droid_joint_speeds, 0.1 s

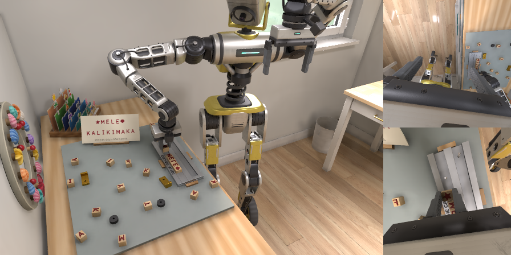R joints 46 86 -78 125 -103 82 -153, 221 -368 74, -30 -8 -95, -24 97 0, 25. L joints 136 0 -113 59 -40 98 -127, 442 -14 475, 0 0 -100, 0 -100 0, 110. Torso joints 485. Base. Camera 1157 -405 766, -83 13 -54, 15 99 0

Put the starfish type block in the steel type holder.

[-0.06, -0.12, -0.05, -0.05, -0.14, -0.04, -0.03, 1.00, 0.00, 0.00, 0.00, 0.00, 0.00, 0.00, 0.00, 0.00, 0.000, 0.000, 0.000, 0.00]
